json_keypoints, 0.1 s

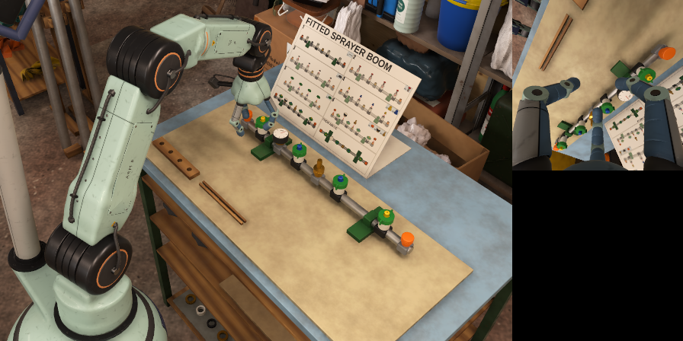R 493 148 185, 0 1 -100, 99 17 0, 60, tips 0 -38 146, 33 19 146, -33 19 146. Base. Camera -195 -682 1104, 46 54 -71, 76 -65 0
{"arm": {"points": [492.7, 147.1, 304.5, 454.0, 141.0, 184.3, 532.4, 154.4, 184.7], "thumb": [0.0, -37.9, 146.4], "index": [32.7, 19.3, 146.4], "middle": [-32.6, 18.8, 146.5]}, "base": [0.0, 0.0, 0.000]}

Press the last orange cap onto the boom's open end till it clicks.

{"arm": {"points": [485.8, 137.1, 305.5, 446.4, 130.4, 185.6, 524.6, 143.8, 185.4], "thumb": [0.0, -38.0, 146.4], "index": [32.8, 19.3, 146.4], "middle": [-32.5, 19.0, 146.3]}}
